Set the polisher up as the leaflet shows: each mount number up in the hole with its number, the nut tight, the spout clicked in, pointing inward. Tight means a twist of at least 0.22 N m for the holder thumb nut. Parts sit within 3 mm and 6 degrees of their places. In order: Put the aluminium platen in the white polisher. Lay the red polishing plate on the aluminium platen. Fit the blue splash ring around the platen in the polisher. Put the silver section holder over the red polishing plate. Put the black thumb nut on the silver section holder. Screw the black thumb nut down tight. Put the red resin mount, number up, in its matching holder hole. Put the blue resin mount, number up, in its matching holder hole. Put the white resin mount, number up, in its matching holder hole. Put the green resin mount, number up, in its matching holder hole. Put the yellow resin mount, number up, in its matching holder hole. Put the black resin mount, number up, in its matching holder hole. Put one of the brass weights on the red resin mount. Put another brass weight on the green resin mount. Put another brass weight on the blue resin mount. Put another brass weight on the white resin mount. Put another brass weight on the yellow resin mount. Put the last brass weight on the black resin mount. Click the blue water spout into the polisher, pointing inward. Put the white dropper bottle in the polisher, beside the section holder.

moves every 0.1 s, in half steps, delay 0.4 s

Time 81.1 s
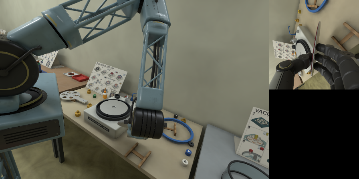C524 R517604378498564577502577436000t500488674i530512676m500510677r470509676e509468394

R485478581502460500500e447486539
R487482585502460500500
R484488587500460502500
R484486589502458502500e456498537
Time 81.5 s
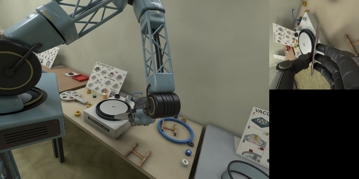C524 R515597391477565573520576439000t500488674i530512676m500510677r470509676e497461401

R484486591502458500500e453502539
R484488591502460500500e456504537
R484488589502460500500e460508536
R482490587502460500500
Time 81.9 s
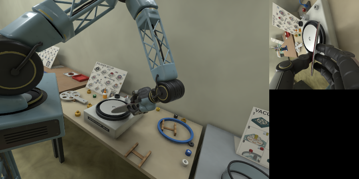C524 R511593408457565563536576446000t500488674i530512676m500510677r470509676e486458409

R482492587502460500500
R485496585502460500500
R486502577500460500500e478530538
R488508569500462500500e482538540
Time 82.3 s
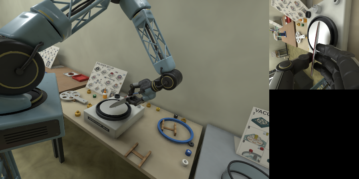C524 R507591425440564548550577460000t500488674i530512676m500510677r470509676e477459417

R488516553502468502500
R494524534502474502500t500518491i500495499m500488495r500494498
R503534512502486500500
R508540503
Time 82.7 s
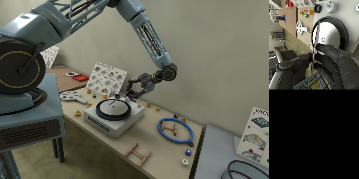C524 R504591441429565529560576475000t500488674i530512676m500510677r470509676e472463424

R515542496500500500500
R521538492
R525540493e523540509
R525544493
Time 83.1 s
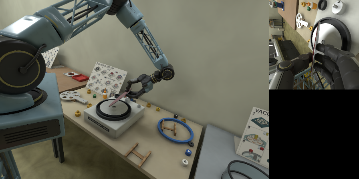C524 R503596447426564518563577485000t500488674i530512676m500510677r470509676e471470429

R529554493t500518491i500494498m500487495
R531562493
R527570491e533560508
R521570492i500492497m500485493r500492497e529562509
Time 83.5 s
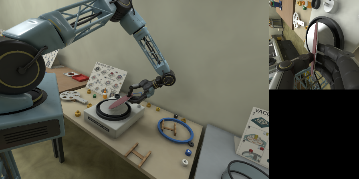C524 R508606446425564518562577485000t500489674i530513676m500510677r470509676e477480431

R515564496
R510554497
R504542498
R502532500t500516492r500488495
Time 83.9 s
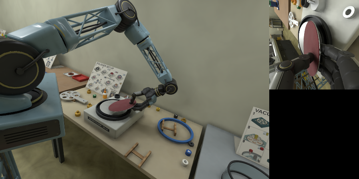C524 R513619445425564518562577485000t500490674i530513677m500511678r470511677e485492432

R500516500
hold
R500500498498500496500
Rt500515493i500490496m500482491r500486494
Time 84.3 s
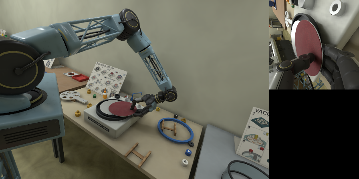C524 R514628444425563518562577485000t500490673i530514678m500513679r470513678e488499432

hold
R500500500t500507497i500495498m500491496r500493497
R500502500t500501500i500499500m500499500r500499500
Rt500499500i500501500m500501500r500501500
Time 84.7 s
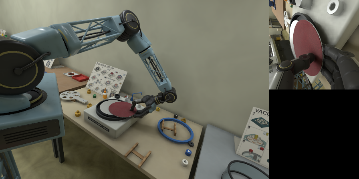C524 R514629444425564518562577485000t500490673i530514678m500513679r470513679e488499433

R500502500
R500502500500500500500t500499500i500500499m500500499r500500499
R500504500t500498500i500501499m500500499r500500499
R506504499t500495500i500504499m500503499r500504499
R515502496t500495500i500505499m500504499
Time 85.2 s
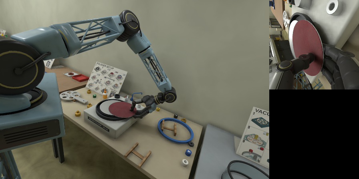C524 R514629444426564518563577485003t500489673i530516678m500515679r470516679e488499433

R525502493t500495500i500505500e510514497
R531500491i500502500m500501500r500501500
R533500492t500500501i500499500
R533500492m500500501
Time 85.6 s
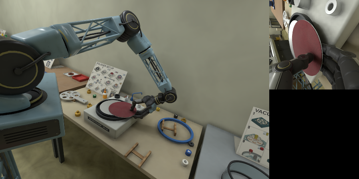C524 R515630444425564518562577485007t500486673i530518677m500517678r470517678e489500432

R525500493498500498500t500494501i500504501m500506500r500505500
R511496495497500494500t500490502i500507501m500508500r500508500
R496494500497500488500t500489502i500506501r500507500
R490492499496500481500t500492501
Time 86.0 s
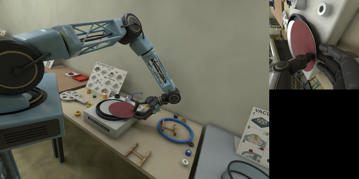C524 R521630443425564518562577485013t500483674i530520677m500519678r470519678e492502431

R490492497496500477500r500501500
R488492497494498477500
R488492497494498477500e441464524
R488492499492498477500
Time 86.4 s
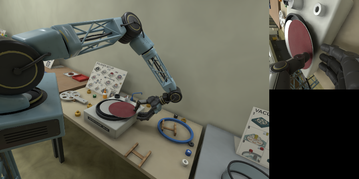C524 R523630442429568517566573484028t500475676i530526678m500526678r470526678e491501431

R488490499495500475500
R488492497495500475500
R488492497494500477500
R488494499494498477500
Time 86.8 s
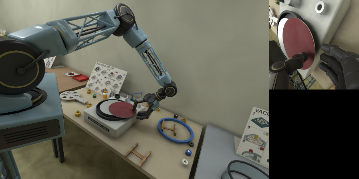C524 R521629441441579514577561482032t500472676i530526678m500527678r470527678e482493435

R488494499494498479500
R488494499496498483500
R482496502497500490500
R475498505497500494500e461490510
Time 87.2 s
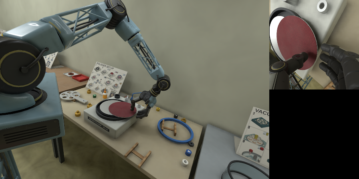C524 R519627441456589511587546480032t500471676i530526678m500527678r470527678e467484439

R465496506e463492508
R459494508e463488506
R459492510e468482502
R461492510e472484501
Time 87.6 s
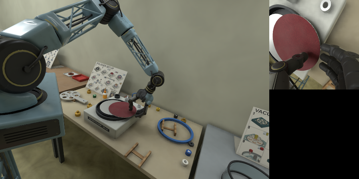C524 R516626441463593509590537479032t500471676i530526678m500527678r470527678e459481440

R465494508m500499499e476486499
R471498507e478490502
R477500504e484494502
Re494498501
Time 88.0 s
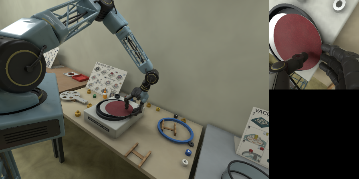C524 R509625442464593508591537479033t500471676i530527678m500527679r470527678e453479441

hold
hold
R500500500
R500500500500502500500
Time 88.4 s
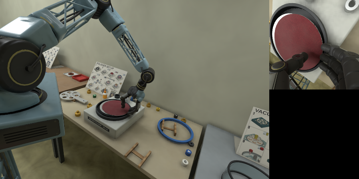C524 R503625443464593508591537479032t500471676i530527678m500526678r470527678e449476441

R497500492502510500500
R494500485502520500500m500500501
R489498489500516500500
R488498499500508500500
R485500504
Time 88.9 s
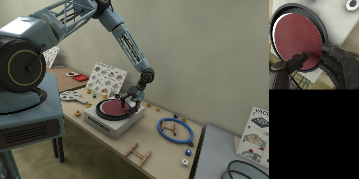C524 R503625444464593508590537478032t500471676i530527678m500526678r470527678e449476441

R485502504e485502504
R485500504
R487500505m500500499
R494500503
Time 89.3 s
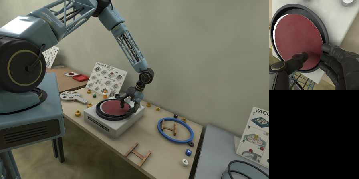C524 R501625442465593512588537471032t500471676i530527678m500527679r470527678e449474440

hold
hold
R508490497498494498500
R519480492498488498500
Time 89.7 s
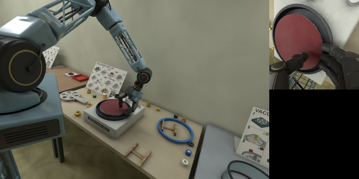C524 R499625443465593512588537470032t500471676i530527678m500527678r470527678e446474441

R538480486499480494500
R555490480499472492500t500501500i500498500m500499500r500498500
R565500477497466492500i500499500m500500501e522520504
R567506475497464490500t500507498i500496499m500497500r500496499e523526507
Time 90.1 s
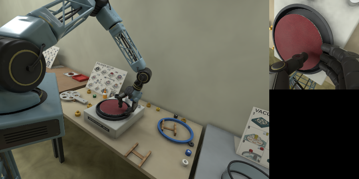C524 R499624443465593511589537471032t500471676i530527678m500527678r470527678e446474441

R567510473499464490500t500501500i500499500m500498500r500499500e523524507
R567512473501464488500t500504499i500497499r500497499e528522503
R569516473501462488500t500498501i500501500r500501500
R567516475501462488500
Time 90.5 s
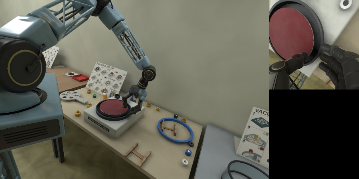C524 R509622439468595504594532487031t500472676i530526678m500526678r470525678e449474440

R567514473501464488500
R568516471501464488500
R570516471503464488500e535516496
R567516473503464490500
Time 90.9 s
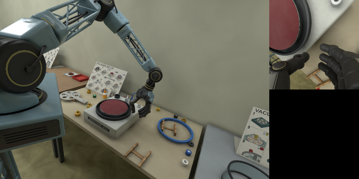C524 R524625433476597497596524515027t500475675i530524678m500525678r470523678e457480441

R567516473503464490500
R567516473505462490500
R568516471507462489500e547504479
R570516471507464489500
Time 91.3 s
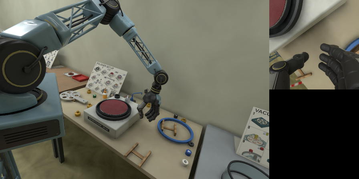C524 R536628428483598494591518537028t500473676i530525678m500525678r470524678e462482440

R568516471507464491500
R570516471507464493500
R568516469509462493500
R568516471509464491500e563502459
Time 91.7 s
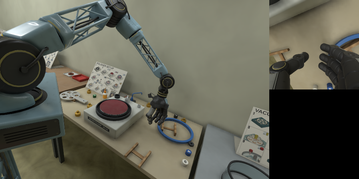C524 R550631423491599494580511560028t500473676i530525678m500525678r470525678e472484436

R568516471509464493500e563504457
R568516471509464493500e566506453
R568516471511466495500e568506447
R559514474511468495500
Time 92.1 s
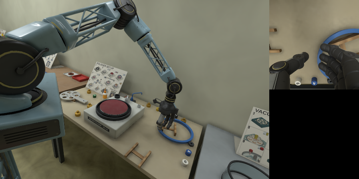C524 R566635417498600499559502580028t500473676i530525678m500525678r470525678e487484427

R547510479508474497500
R534506488506482497500
R517504494
R506502497
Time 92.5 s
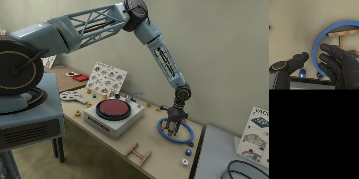C524 R578638412502600504541496591028t500473676i530525678m500525678r470525678e497486421

R500500500500500500500
hold
hold
R502522500
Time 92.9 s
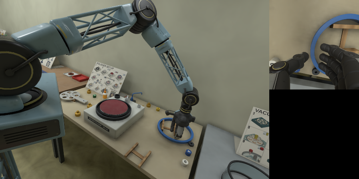C524 R585640409502600509528491596028t500473676i530525678m500525678r470525678e505487414

R504542500
R504554500e518542502
R502548500e514536504
R498536500
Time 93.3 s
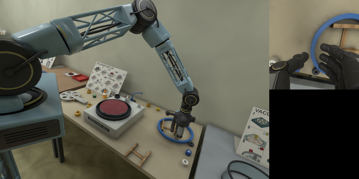C524 R586640409502600509528491596028t500473676i530525678m500525678r470525678e505487413

R500526500
R502512500
R500504500
hold
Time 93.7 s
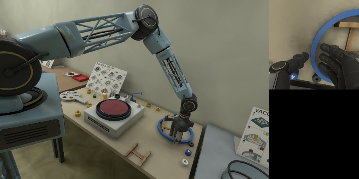C524 R586650409502600508528491596028t500473676i530525678m500525678r470525678e508494414

Rt500501500i500499500m500499500r500499500
Rt500505500i500496500m500495500r500496500
hold
Rt500505500i500496500r500496500
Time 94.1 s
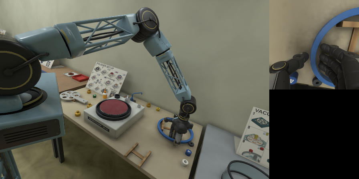C524 R586652409502600509528491596028t500473676i530525678m500525678r470525678e509496414

Rt500505500i500496500m500495500r500496500
Rt500505500i500496500r500496500
Rt500499500i500496500m500495500r500496500
Ri500499500m500495500r500499500
Ri500501500m500495500r500501500
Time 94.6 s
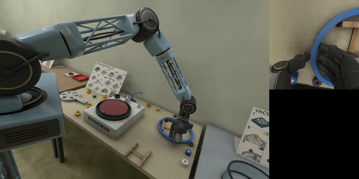C524 R586652409502600509528491596019t500478676i530521678m500520678r470520678e509496414

Rm500495500r500501500
Rm500495500
Rt500505498i500497499m500498499r500497499
Rt500514495i500493498m500495497r500493498
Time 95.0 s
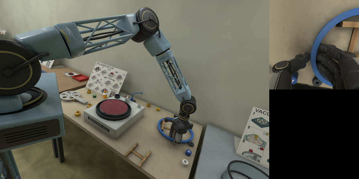C524 R586652409502600509528491596014t500478676i530518678m500515678r470518678e509496414

Rt500522491i500489496m500491495r500489496
Rt500522491i500489496m500489495r500489496
Rm500488495r500489496
hold
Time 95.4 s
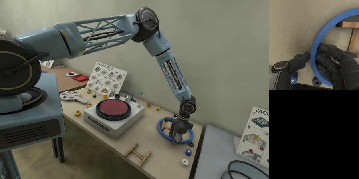C524 R586652409502600509528491596010t500479675i530518677m500512678r470517678e509496414

Ri500489496
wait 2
R498494500502498498500
R498488498506498499500
R498482498510500497500
R498480498512500497500
R496478498512500497500
R496478500512500497500t500519492r500487495
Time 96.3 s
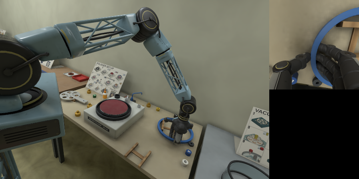C524 R586652409503600509528491596008t500481675i530517677m500512678r470517677e509496413

R496476500512500497500
R498472500510500497500
R496462500508500499500e496466481
R496458500
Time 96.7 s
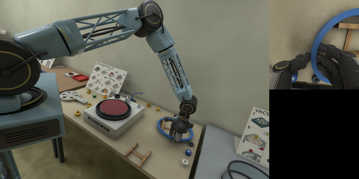C524 R586649409505599516527483595008t500481675i530517678m500513678r470518678e511489407

R498460500
R498470500
R500482502
hold
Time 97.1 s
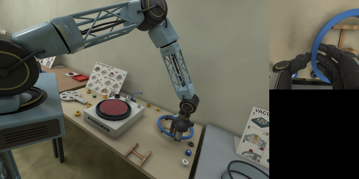C524 R585643410506597522527477594008t500482674i530518678m500513678r470518678e512483402

R500498500
hold
R500498498502500498500
Rt500517493i500487495r500485494
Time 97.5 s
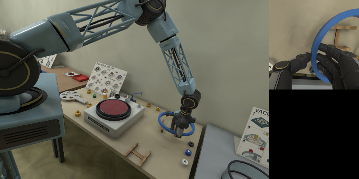C524 R585637410506597522527477594008t500482674i530518678m500513678r470518678e510478402

hold
hold
R500484500
R500468500
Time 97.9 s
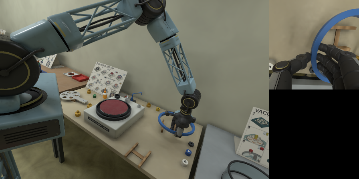C524 R585637410506597523527477594008t500482674i530518678m500513678r470518678e510478402

R500460500
R496466502
R484476502502496500500e483480504
R467482506502490500500e481478504
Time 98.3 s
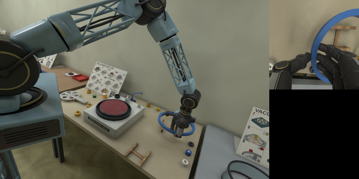C524 R585635410507597523527476593008t500482674i530518678m500513678r470518678e509476401

R446482512502484500500e478468500
R430482514502480500500e473458493
R412478516500476500500e467450492
R399476519500472500500
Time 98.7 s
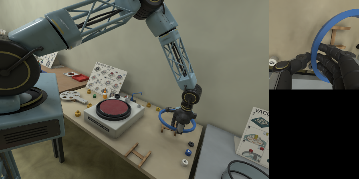C524 R583629410506597523525476594008t500482674i530518678m500513678r470518678e505472402

R393474524502468500500
R391476522502468502500
R391476522502468502500
R391476522500468502500e450456499
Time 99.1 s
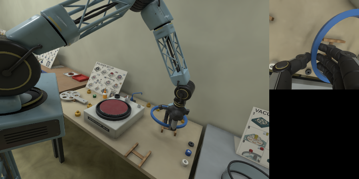C524 R568626413503597523511476597008t500482674i530518678m500513678r470518678e498462401

R391476522500468502500
R391476524502468502500
R391474524502468502500
R391474522502470502500t500516494i500486494r500485493e450462499
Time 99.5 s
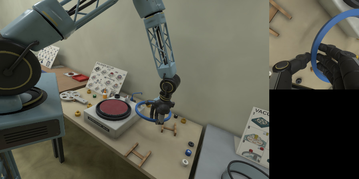C524 R548622417499597524492476597008t500482674i530518678m500513678r470518678e492454399

R393476522500470502500e447466502
R395480523500470502500
R409492518502474502500
R426506516502478502500
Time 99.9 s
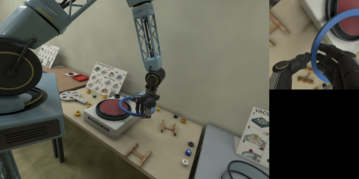C524 R526617421494597523471476593008t500482674i530518678m500513678r470518678e482445398

R446528512502484502500
R463544508502488502500
R482544502e532532516
R494534501e527528515
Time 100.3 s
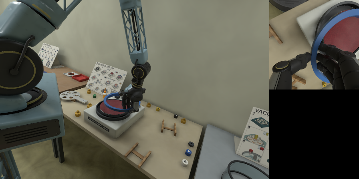C524 R506613425489597521453477585008t500481674i530517678m500513678r470517678e473438397

R496518502e517516506
Re513506495
Re505500494
R500498500e504500496
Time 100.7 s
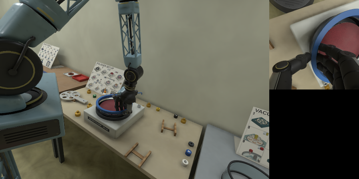C524 R497622427487597520446476581008t500481675i530517678m500513678r470517678e477444401

Re504500496
Re504500496
Re502500496
R498498500504500502500
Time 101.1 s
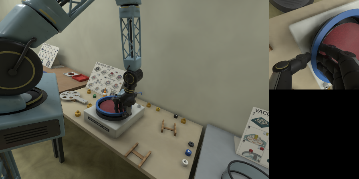C524 R497623427487597520446476581008t500481674i530517678m500513678r470517678e478444401

R498498500506500505500
R500496498507500507500
R500496498509500507500t500515495r500484493
R500502500507500507500
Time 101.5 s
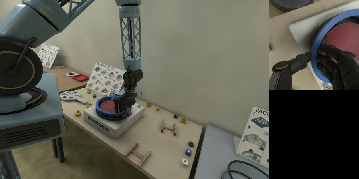C524 R497623427487597520446476581008t500481675i530517678m500513678r470517678e479444401

R500508498506500505500
R500510500504500504500
R500510500
R500508502
